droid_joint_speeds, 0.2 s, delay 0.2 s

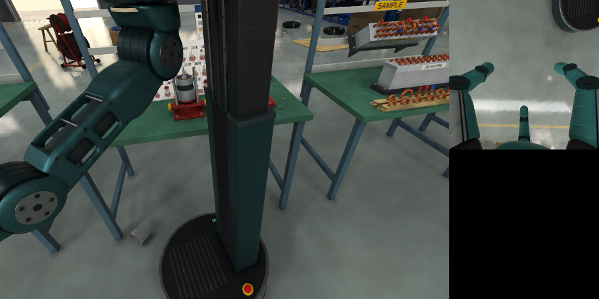R joints -34 61 57 -40 -102 -118, 598 274 928, 0 0 -100, -75 66 0, 116, tips 0 -66 153, 57 33 153, -57 33 153. Torso joints 572. Base. Camera 144 518 1328, -31 -72 -62, -91 42 -3

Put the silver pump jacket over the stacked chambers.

[-0.01, -0.01, 0.04, -0.01, -0.02, -0.01, 0.22, 0.000, 0.000, 0.000, 0.000, 0.000, 0.000, 0.000, 0.000, 0.000, 0.000, 0.169, -0.009, -0.57]
